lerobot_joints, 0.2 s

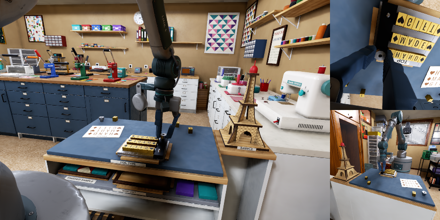R joints 5 38 110 6 33 -20, 543 -32 65, 0 6 -100, -17 98 6, 22. Torso joints 206. Base. Camera 11 -259 340, 89 35 -30, 38 -92 3
{"j1.pos": 5.2, "j2.pos": 37.5, "j3.pos": 110.1, "j4.pos": 6.3, "j5.pos": 32.9, "j6.pos": -20.1, "grip.pos": 24, "t1.pos": 205.7, "forward.pos": 0.0, "left.pos": 0.0, "turn_left.pos": 0.0}

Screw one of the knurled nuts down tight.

{"j1.pos": 5.5, "j2.pos": 37.4, "j3.pos": 110.5, "j4.pos": 7.4, "j5.pos": 31.1, "j6.pos": 6.7, "grip.pos": 0, "t1.pos": 205.7, "forward.pos": 0.0, "left.pos": 0.1, "turn_left.pos": 0.0}
